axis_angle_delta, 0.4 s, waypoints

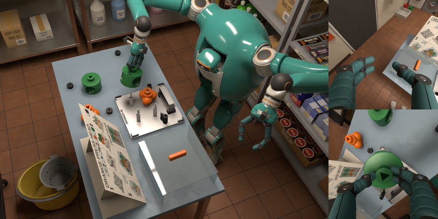R 476 -177 223, 32 4 -95, -87 -39 -31, 28, tips 0 -23 144, 12 23 146, -12 23 146. L 424 502 378, 64 20 -74, 31 -95 1, 39, tips 0 29 146, 12 -27 147, -12 -27 147. Base. Camera 1070 797 1376, -39 -47 -79, -80 60 3

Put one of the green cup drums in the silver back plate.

right position: 5.3 4.7 -0.1; rotation: -0.20 0.80 0.56 18.6; gripper: 1.3; thumb: 0.0 2.6 -1.1; index: 0.0 -2.1 -0.7; middle: 0.0 -2.3 -0.8
left position: 0.0 0.0 0.1; rotation: -0.22 -0.95 -0.22 0.2; gripper: 4.0; thumb: 0.0 0.0 0.0; index: 0.0 0.0 0.0; middle: 0.0 0.0 0.0
base: 0.0 0.0 0.0
